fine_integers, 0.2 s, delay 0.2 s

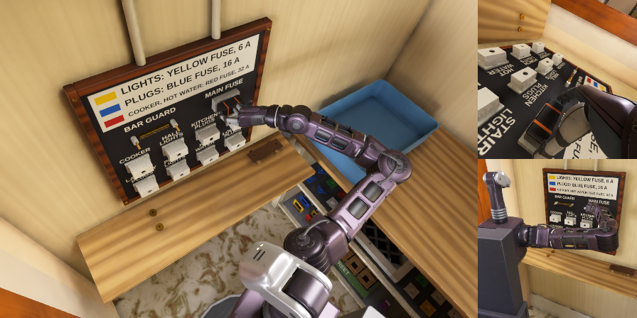R 476 -386 1206, 92 -29 -27, 28 96 -8, 81, tips 14 -12 103, 20 90 104, 6 90 105, -9 35 50, -18 33 45. Base. Camera 95 136 1906, 31 -46 -83, -76 -65 8
47604,-38574,120620,2107,18419,-2720,8060,1442,-1218,10277,1974,8982,10394,603,8979,10509,-852,3540,4989,-1807,3325,4544,0,0,0

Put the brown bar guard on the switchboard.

44117,-40088,116194,5605,19580,-1875,8060,1313,-1132,10315,1958,8998,10359,584,8997,10503,-849,3464,5378,-1728,3323,4998,-23,7,-4
